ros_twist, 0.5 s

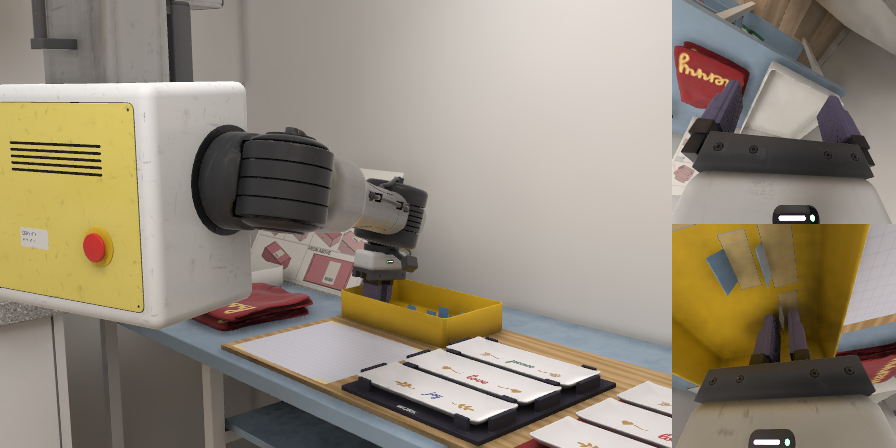R 655 -5 38, -13 4 -99, -94 31 14, 14. L 407 449 236, 0 0 -100, 0 100 0, 94. Base. Camera -752 -802 475, 83 53 -17, 53 -85 -1

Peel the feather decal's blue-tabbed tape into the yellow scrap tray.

right_twist: {linear: {x: 0.009, y: -0.003, z: 0.062}, angular: {x: 0.00, y: 0.00, z: 0.00}}
right_gripper: {position: 0.015}
left_twist: {linear: {x: 0.000, y: 0.000, z: 0.000}, angular: {x: 0.00, y: 0.00, z: 0.00}}
left_gripper: {position: 0.094}
cmd_vel: {linear: {x: 0.000, y: 0.000}, angular: {z: 0.000}}
